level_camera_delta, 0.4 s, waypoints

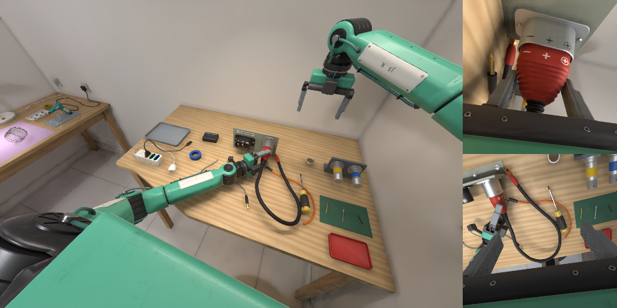R 291 302 505, 0 100 0, 92 0 -40, 110. L 165 579 552, 86 5 51, 2 -100 7, 62. Camera 652, 0 71 71, 100 0 0

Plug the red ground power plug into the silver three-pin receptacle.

R501502503500500500500 L505497521500497500488
